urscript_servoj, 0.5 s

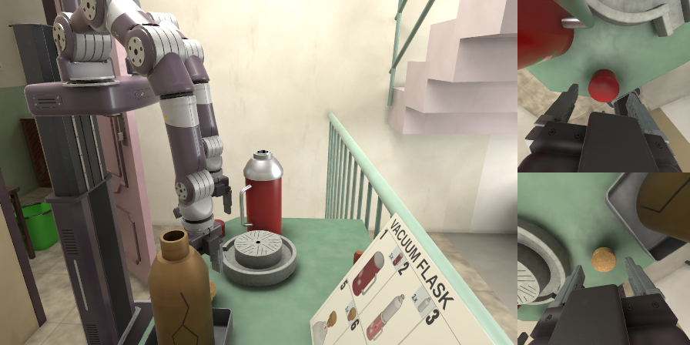R joints 35 72 40 60 1 9 0, 356 -399 72, 0 0 -100, -59 -81 0, 76. L joints -47 77 31 59 0 14 -1, 329 -95 75, -1 0 -100, -74 -68 0, 90. Torso joints 936. Base. Camera 520 -1014 539, -5 94 -33, 100 4 -2
servoj([0.6194, 1.2522, 0.6923, 1.0465, 0.0199, 0.1485, -0.0085]) # right
rq_move(48) # right
servoj([-0.8127, 1.3387, 0.5425, 1.0299, 0.0063, 0.2360, -0.0207]) # left
rq_move(11) # left
set_torso([0.936])
set_base([0.000, 0.000, 0.0000])

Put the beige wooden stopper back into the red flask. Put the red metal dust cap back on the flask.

servoj([0.6179, 1.3906, 0.6485, 0.9419, 0.0151, 0.1573, -0.0023]) # right
servoj([-0.8117, 1.5331, 0.4796, 0.8781, 0.0054, 0.2547, -0.0208]) # left
rq_move(9) # left
